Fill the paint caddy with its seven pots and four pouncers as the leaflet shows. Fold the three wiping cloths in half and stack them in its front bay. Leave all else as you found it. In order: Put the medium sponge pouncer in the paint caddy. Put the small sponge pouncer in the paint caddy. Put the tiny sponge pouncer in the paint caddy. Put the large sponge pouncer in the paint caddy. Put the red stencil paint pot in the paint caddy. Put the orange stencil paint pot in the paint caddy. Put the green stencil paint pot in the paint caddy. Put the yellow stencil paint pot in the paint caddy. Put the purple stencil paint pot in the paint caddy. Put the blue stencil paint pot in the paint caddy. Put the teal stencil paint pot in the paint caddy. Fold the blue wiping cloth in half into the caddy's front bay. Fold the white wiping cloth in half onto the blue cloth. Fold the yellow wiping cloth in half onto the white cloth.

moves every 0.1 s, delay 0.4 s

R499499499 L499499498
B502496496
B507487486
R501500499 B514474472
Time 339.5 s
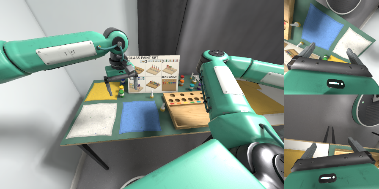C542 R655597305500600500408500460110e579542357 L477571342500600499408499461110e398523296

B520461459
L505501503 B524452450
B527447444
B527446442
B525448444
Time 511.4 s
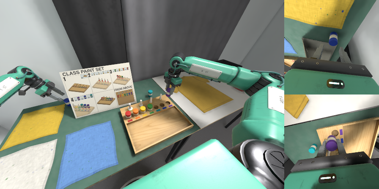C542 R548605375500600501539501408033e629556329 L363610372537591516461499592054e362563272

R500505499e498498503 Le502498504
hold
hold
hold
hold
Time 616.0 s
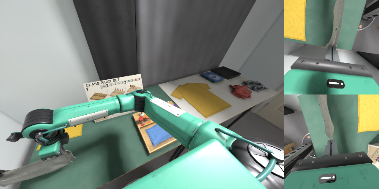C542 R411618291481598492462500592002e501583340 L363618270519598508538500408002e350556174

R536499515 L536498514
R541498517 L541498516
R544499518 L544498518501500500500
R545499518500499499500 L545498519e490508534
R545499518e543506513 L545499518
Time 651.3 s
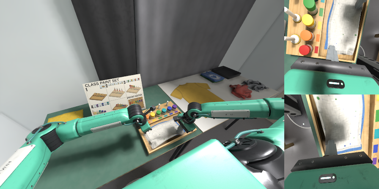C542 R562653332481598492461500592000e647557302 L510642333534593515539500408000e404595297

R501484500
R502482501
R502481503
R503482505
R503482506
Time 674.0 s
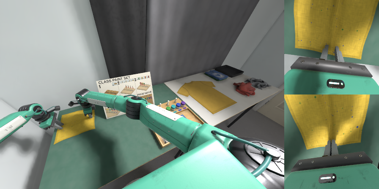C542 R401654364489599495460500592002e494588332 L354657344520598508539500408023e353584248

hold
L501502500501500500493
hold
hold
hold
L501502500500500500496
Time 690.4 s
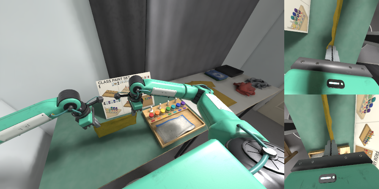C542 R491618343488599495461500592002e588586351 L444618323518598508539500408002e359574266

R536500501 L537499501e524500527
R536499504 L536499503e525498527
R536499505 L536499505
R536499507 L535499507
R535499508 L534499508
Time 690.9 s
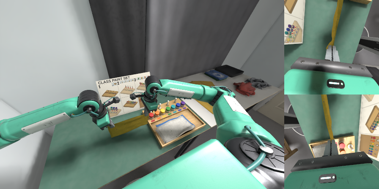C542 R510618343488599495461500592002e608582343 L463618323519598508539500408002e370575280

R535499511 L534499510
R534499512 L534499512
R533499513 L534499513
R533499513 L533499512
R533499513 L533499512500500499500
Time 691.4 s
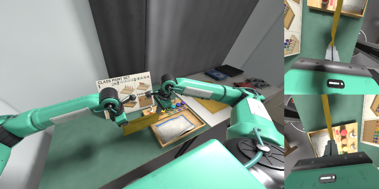C542 R529617347488599495461500592002e625575330 L481617328519598508539500408002e385574293

R533498513501500499500 L533499512
R529499512 L530499511
R526499510 L525499510
R518499506 L517499507
R510499503 L510499504
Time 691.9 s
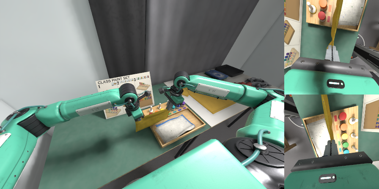C542 R546617355488599495461500592002e637567318 L499617335519598508539500408002e401574302

R504499501 L504499501
hold
hold
hold
hold
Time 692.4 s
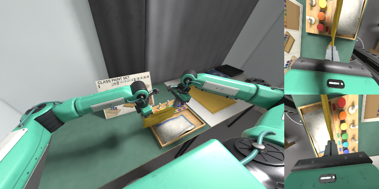C542 R555617358489599496461500592002e641564313 L507618339519598508539500408002e410574305

hold
R498499498 L498499498
R497499498
hold
hold
hold
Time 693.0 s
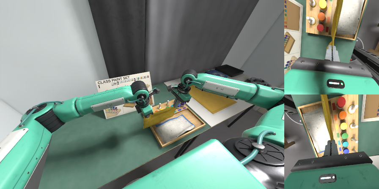C542 R555617358489599496461500592002e641564313 L508617339519598508539500408002e409574305

hold
B500494500
B500482500
B500467500
B501456500
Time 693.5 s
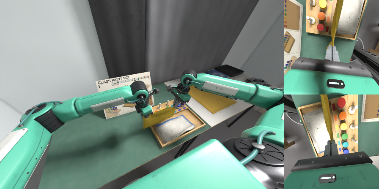C542 R554617358489599496461500592002e641564313 L507617339519598508539500408002e409574305

B501454500
L501500500500500501500 B501461500
R497498498500500500500 B500474500
hold
R494496496
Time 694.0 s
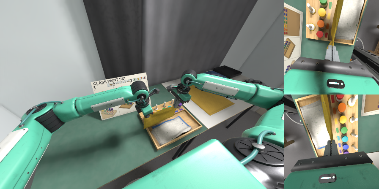C542 R555617358489599496461500592002e643564314 L508617339519598508539500408002e412574307

hold
hold
hold
hold
hold
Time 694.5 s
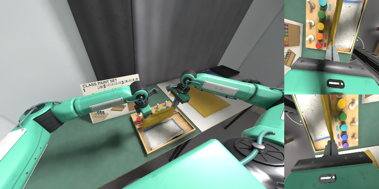C542 R554617358489599495461500592002e641564313 L506617339519598508539500408002e409574305

hold
hold
hold
hold
hold
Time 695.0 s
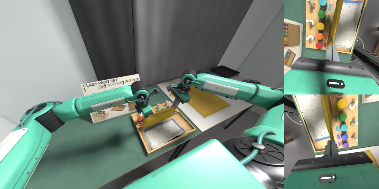C542 R554618358488599495461500592002e640564313 L507618339519598508539500408002e409574305

hold
hold
hold
hold
hold
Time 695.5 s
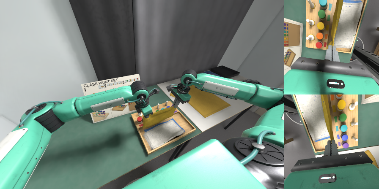C542 R554618358488599495461500592002e641564313 L507618339519598508539500408002e409574305

hold
hold
R499500499 L499500498
R499502499 L499502498
R499505499 L500505498
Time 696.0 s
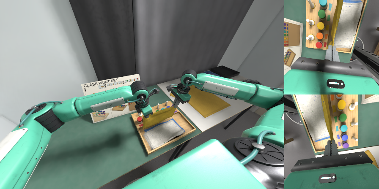C542 R554617358488599495461500592002e641564313 L507618339519598508539500408002e409574305

R500508499 L500508497
R500511499 L500511496
R499513499 L499513496
R499515498 L499515497
R500515497 L500515497
R501514494502500500500 L501514494502500500500
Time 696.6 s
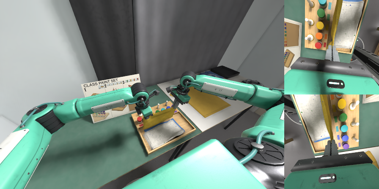C542 R554621358489599495461500592002e641565313 L507621338519598508539500408002e409575305

R503512492504500501500 L502512491504500501500
R504510490505500502500 L503511490505500502500
R504509489506500503500 L504510489506500502500
R504509488506500503500 L504509489506500502500
R504509489506500503500 L504509488506500503500
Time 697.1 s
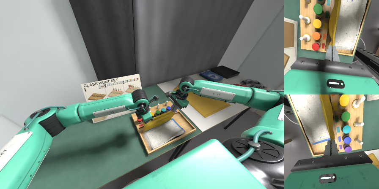C542 R555629357488599498461498592002e642565311 L508629336518598511539503408002e409579304

R504509489506500502500 L504509488506500503500
R503509488506500502500 L504509488506500503500
R504509488506500503500 L504509489506500502500
R504508488507500503500 L504510489506500502500
R504509488507500503500 L504509488506500502500
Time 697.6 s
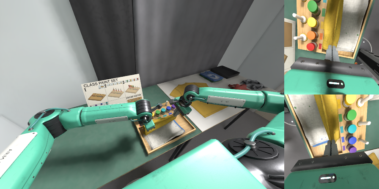C542 R557635352483598508461486591002e646559304 L510635331513597521539514409002e411581305

R504509489506500502500 L504509488507500503500
R504509489506500503500 L504508488507500503500
R504508488507500503500 L504508488507500503500
R504508487507500503500 L504508488507500503500
R504507488507500503500 L504508488507500502500
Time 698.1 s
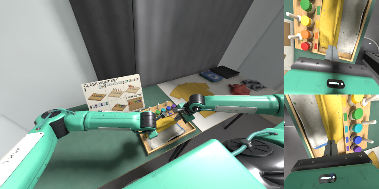C542 R559640346479596519462474589002e649552298 L512640326509594531538526411002e415582305

R504507488507500503500 L503508489507500503500
R504508488507500503500 L504508488507500503500
R504508488507500503500 L504508488507500503500
R504507488507500503500 L504507488507500503500
R503505490505500502500 L503506490505500502500
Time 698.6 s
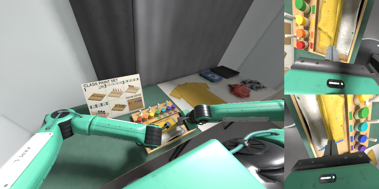C542 R562645341474591531464461585002e650547293 L514645321504590543536539415002e421584306

R502504492504500501500 L503505491504500501500
R501503494 L501503494
R501501496 L500501496501500501500
R500500497 L500500498
R500499498501500500500
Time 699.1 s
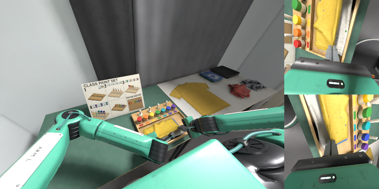C542 R564649336470587540466451580002e650545290 L516649316501585552534549420002e427587307

L500499499501500500500
hold
hold
R499499499500500500510 L499499498500500500510
R499498499500500500512 L499498498500500500512
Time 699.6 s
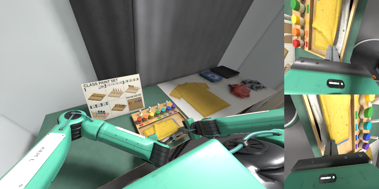C542 R564649335470586541466450580002e651544290 L517649315500585553534550420002e428587307

hold
R500498499 L500498499
R500498498
R500497498 L500498499
R500495497 L500495497
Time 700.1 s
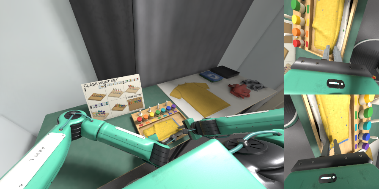C542 R564649335470586541466450580014e651544290 L517649315500585553534550420014e428587307

R501493496 L501493495
R501492495 L501490494
R502492495 L502489493
hold
L500497498
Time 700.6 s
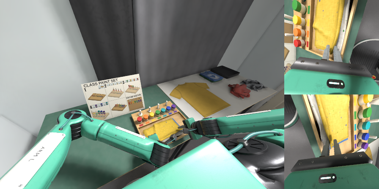C542 R564647334470586541466450580014e651543289 L517647314500585553534550420014e429586307

R499499499
hold
R500498498500500500515 L499499498500500500515
R500497499499500500500 L499497498499500499500
R500495500498499500500 L499493499497500499505
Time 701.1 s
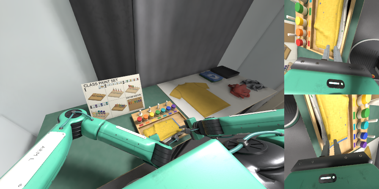C542 R565645333470586541466450580014e651541287 L518645313500585553534550420014e429585307

R502491502495499499500 L497487500495500498500
R503487503493500498494 L495482500492500496496
R504482505490500498500 L490477499490500495500
R505479507489499497492e497485498 L486475499489500495510
R507478509488499497500e498485498 L480474499488500495500
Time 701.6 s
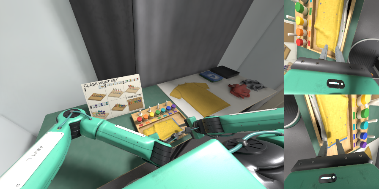C542 R566644334470588537465453581029e650538286 L517642313501587550534546418025e427584307

R508478509488499498512 L477476499487500495510
R510479510489499498500 L473479498488500495500
R510479511489499497521 L471481497489500496509
R511480511490500497500 L470483497491500496500
R512481512491500497510 L470484497491500496510
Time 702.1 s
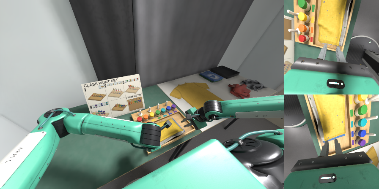C542 R569634338474595519463472588021e649530286 L509630313510595531538525411041e412581305

R514483513491500498500 L469485496491500496500
R515484513491500498509 L468486495491500497504
R516485514492500498500 L467488494
R517486514494500498505 L467490493498500500504
R518487514497500498500 L466492491
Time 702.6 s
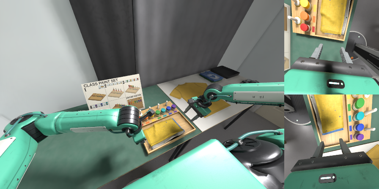C542 R576624345478597501461490592052e649530286 L494621311518598513539505408060e393580297

R519489514499500499505 L466493490500500500505
R520490515 L465494490
R521492515500500500505 L465495490500500500504
R521493515 L467495490
R521494514500500499503 L468495491
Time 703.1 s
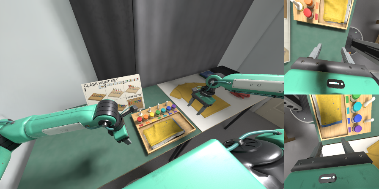C542 R585617353480598492461500592071e649532287 L477616308519598508539500408073e377577286

R517494511 L473496492
R514495509 L478497493500500501503
R509496506 L484497495
R505498503 L490498496
R503499501
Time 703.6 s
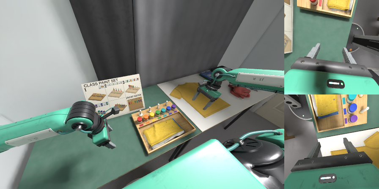C542 R596614361480598491461500592079e649532287 L461614304520598508539500408077e363575272

R501499499
hold
hold
hold
hold
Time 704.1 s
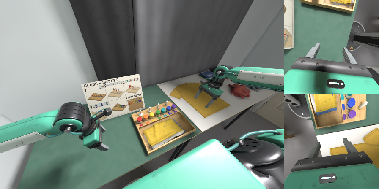C542 R599613364480598491461500592079e649533288 L456613302519598508539500408080e360575268

hold
hold
hold
hold
hold
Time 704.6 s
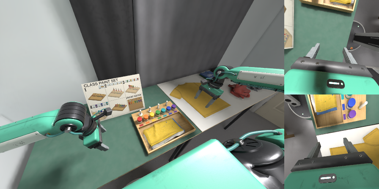C542 R599613363481598492461500592079e649533287 L456613302519598508539500408080e360575268

hold
hold
hold
hold
hold
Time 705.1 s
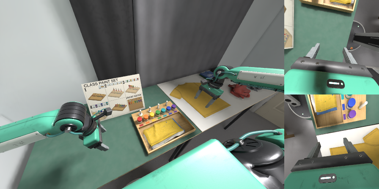C542 R599613363481598492461500592079e649533287 L456613302519598508539500408080e360575268

done
